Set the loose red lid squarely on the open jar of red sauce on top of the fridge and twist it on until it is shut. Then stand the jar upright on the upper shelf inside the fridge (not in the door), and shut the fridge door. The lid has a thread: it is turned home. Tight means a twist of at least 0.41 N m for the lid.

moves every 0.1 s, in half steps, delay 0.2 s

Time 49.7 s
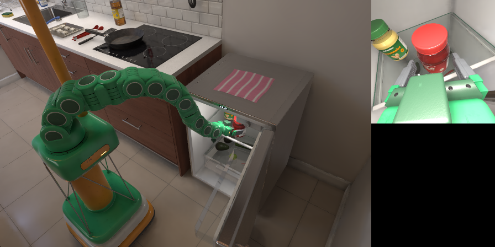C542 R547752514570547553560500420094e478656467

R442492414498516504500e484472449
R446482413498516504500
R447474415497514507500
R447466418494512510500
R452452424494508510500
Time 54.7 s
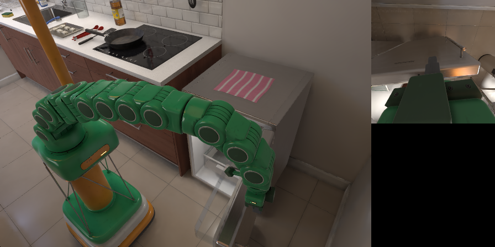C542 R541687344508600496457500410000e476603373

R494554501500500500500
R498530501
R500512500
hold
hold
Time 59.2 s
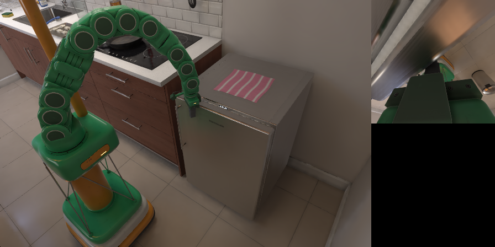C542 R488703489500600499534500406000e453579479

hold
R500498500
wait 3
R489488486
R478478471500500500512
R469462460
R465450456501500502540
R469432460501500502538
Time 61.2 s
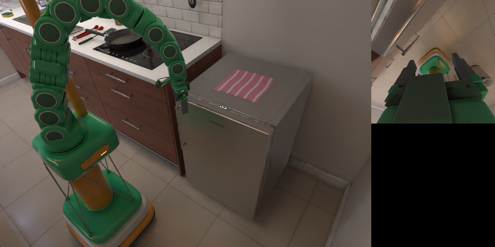C542 R477674474500600500534500406094e435554464

hold
hold
hold
hold
hold
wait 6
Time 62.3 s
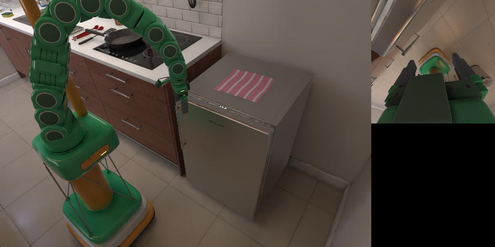C542 R477674474500600500534500406094e435554465

hold
hold
hold
hold
hold
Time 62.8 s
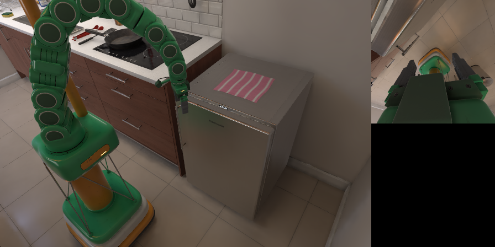C542 R477674474500600500534500406094e435554465

done
